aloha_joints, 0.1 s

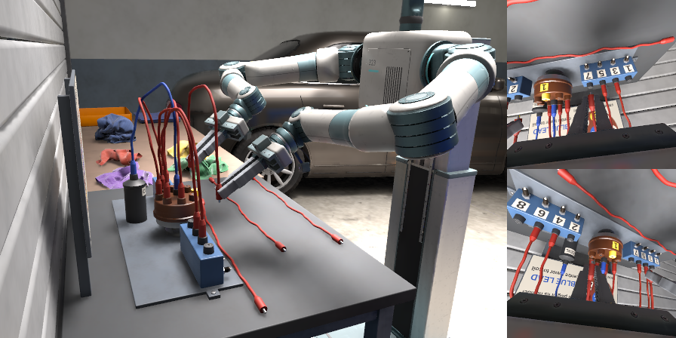R joints 81 37 -97 120 22 -65 80, 695 -69 179, 77 29 -56, -36 93 -2, 14. L joints 78 36 -99 124 17 -86 95, 678 130 154, 83 0 -56, 2 100 2, 14. Torso joints 739. Base. Camera 964 982 471, -38 -88 -28, -92 39 2
[1.364, 0.623, -1.725, 2.159, 0.291, -1.496, 1.650, 0.11, 1.417, 0.645, -1.693, 2.098, 0.389, -1.131, 1.390, 0.11, 0.739, 0.000, 0.000, 0.000]

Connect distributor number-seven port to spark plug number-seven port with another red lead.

[1.344, 0.589, -1.717, 1.987, 0.261, -1.369, 1.644, 0.00, 1.388, 0.582, -1.691, 1.950, 0.344, -1.051, 1.401, 0.00, 0.739, 0.000, 0.000, 0.000]
